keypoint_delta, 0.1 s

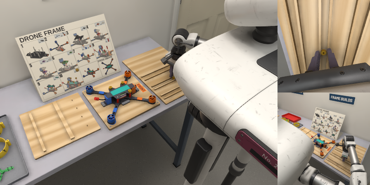R 199 772 910, 0 100 0, -76 0 65, 23. Base. Camera 800, 2 70 71, 100 -2 0

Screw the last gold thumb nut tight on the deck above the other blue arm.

R500500500489500509511500491 B500500500
